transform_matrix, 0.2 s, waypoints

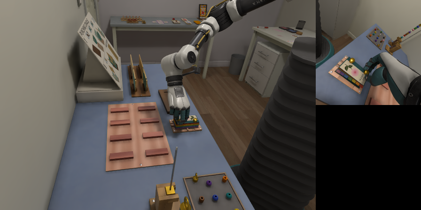R 310 -433 814, 0 0 -100, 63 77 0, 10, tips 10 35 124, 25 59 126, 6 60 125, -10 41 57, -22 41 51. Base. Camera 892 -176 1310, -70 -44 -57, -56 82 5
matrix: -0.773 0.635 0.001 0.310 0.635 0.773 -0.004 -0.433 -0.003 -0.002 -1.000 0.814; gripper: 0.010; thumb: 0.010 0.035 0.124; index: 0.025 0.059 0.126; middle: 0.006 0.060 0.125; ring: -0.010 0.041 0.057; little: -0.022 0.041 0.051
base: 0.000 0.000 0.000

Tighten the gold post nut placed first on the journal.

matrix: -0.792 0.610 0.002 0.310 0.610 0.792 0.000 -0.433 -0.001 0.001 -1.000 0.826; gripper: 0.016; thumb: 0.012 0.031 0.124; index: 0.024 0.063 0.126; middle: 0.006 0.063 0.125; ring: -0.010 0.040 0.059; little: -0.021 0.040 0.053
base: 0.001 0.000 0.000
